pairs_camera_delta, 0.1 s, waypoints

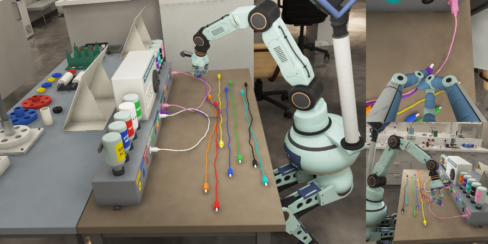R 77 -253 1927, -7 59 81, 69 -55 46, 6, tips 0 -6 145, -11 -6 127, -6 12 148. Base. Camera 767, -9 -88 -47

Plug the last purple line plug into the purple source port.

position x=-18 y=+11 z=-21 rotation rx=-4.4 ry=-11.3 rz=-5.5 grip=-6 thumb thumb_x=+0 thumb_y=+12 thumb_z=-7 index index_x=+0 index_y=+0 index_z=+0 middle middle_x=+9 middle_y=-15 middle_z=-7 | base forward=+0 left=+0 turn_left=+0.0
